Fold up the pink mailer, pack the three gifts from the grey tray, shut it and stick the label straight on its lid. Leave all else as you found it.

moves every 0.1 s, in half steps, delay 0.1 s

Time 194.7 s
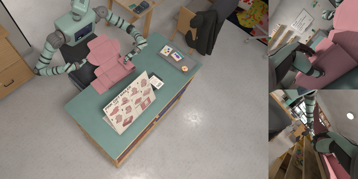C564 R422850483546583530563445555000t528566579i524592602m504534554e320851463 L505841484468589467562546564058t513496605i518425605m503426605e511835576

Rm501500500 Lm501500500
R501498498 L498498499m501500500 B499501499
R502498494m501499500 L501498496m500500501 B497503498
R504496489500498500500 L502498494500498500500m499500500 B495506496
R505496485 L502498494t499500500 B494508494
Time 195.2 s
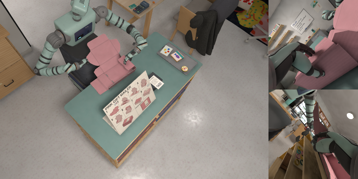C564 R422850483547583530563445555000t528566579i524592602m505534554e320850464 L505841484468589467562545564059t513496605i518425605m504425605e511835576

R506496483500498500500 L505498491500498500500 B493509492
R506498481500496500500 L508498490501496498500 B492510492
R507498479 L506498489501496498500 B492511493
R506496481498498499500 L506498489 B492510493
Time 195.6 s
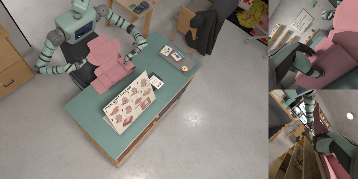C564 R422850483547583530563445555000t528566579i524592602m505533554e321850467 L505841484469589467562545564060t512497605i518425605m503424605e512835576

R505496485 L505500491500498500500 B493508494
R502498488500498500500 L502498494i499500500m500502500 B495506495
L499498496500498500500
Li500501500
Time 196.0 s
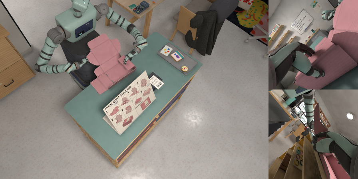C564 R422850484547583529563445555000t528566579i524592602m505533554e321849470 L505840485468589467562545564060t512497605i517424605m503424605e512834576

Li500501500m501502500
hold
R499496502 Lm500502501
hold
Lt501500500
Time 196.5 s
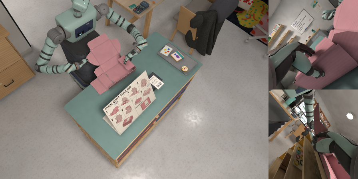C564 R422850483547583530563445555000t528566579i524592602m505533554e321849470 L505841484468589467562546564059t512497605i517425605m504425605e512834576

hold
Lm500502500
hold
Lt500499500
R501494504 L499498502500500500500
R506482515500504500500
R511470518500508500500 Lm500502500
R516462516500508500500
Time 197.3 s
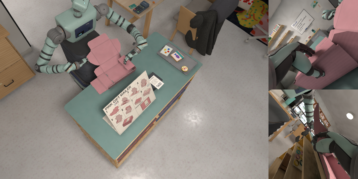C564 R422848484547583529564445554000t528566579i524592602m505533554e321849470 L505840484468589467562546564059t513497605i517425605m504425605e512834576

R523452506500506500500m499501500
R534440488
R541430472
R545432460 Lt502497500
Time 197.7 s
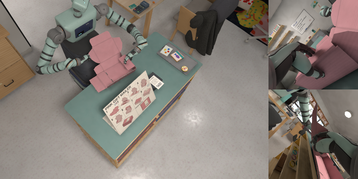C564 R428838485548583527566445552000t528566579i524592602m504534553e327845461 L506840484468589467562546564060t511498604i517425605m503426605e512834576

R546438452e563468445 Li501500500m500501501
R549446447e564472454 Lt502496500
R550454445e561474463 Lt502496500
R545466448i499505498m501500501 Lm501503501
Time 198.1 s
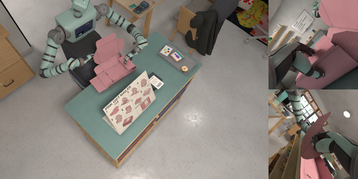C564 R438826475548584527566446552000t528566579i525588603m504534553e340837449 L506839484468588466561547564061t512498604i518424605m503424605e512834576

R541478454i498505498 Lt501496500
R534486463i499507498
R530490468i499507497
R526492473i499508497 Lm501504501
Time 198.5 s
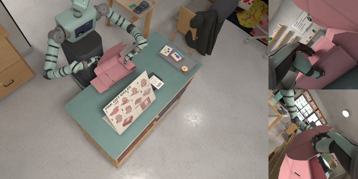C564 R447820465548583527566445552000t528566579i524588603m505534554e350833444 L506840484468588466561547564060t513496604i518424605m503424605e512834577

R520494479m500499500
R512498489 Lt500497501m502505501
Ri499508497
hold
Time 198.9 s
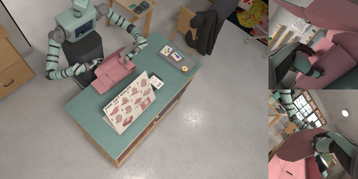C564 R451819460548583527566445552000t528566579i524594601m505533554e354832443 L506840484468589466561546564058t514495604i518425605m503424606e512834577

R497498501i500502499m500501500 Lt499499500
L497498501500500500500
L499496502497500503500
L501494504494500506500t499499500m500504500
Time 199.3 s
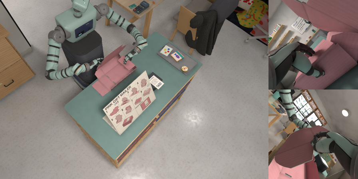C564 R451819460548583527566445552000t528566579i524598600m505534554e354832443 L506840484468589467561546564058t513495605i518425605m504425606e512834577

Ri500499500 L503490505488500511500t499499500
Ri500498501 L502488507485502514500
Ri500497501 L502486507484502516500m499503499
Ri500497501 L502486507484500516500t500499500
